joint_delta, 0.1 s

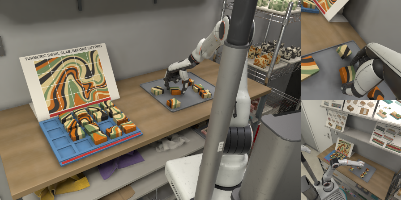R joints 17 21 102 32 53 -102, 651 -54 31, -1 0 -100, 76 65 0, 45, tips 21 20 177, 22 110 178, 9 62 105, -14 57 94, -30 55 85. Torso joints 461. Base. Camera -507 507 724, 80 -29 -52, -32 -95 4

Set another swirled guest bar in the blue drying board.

R500500501501499499484t500505500i500496500m500500496r500500496l501501496 B500500500
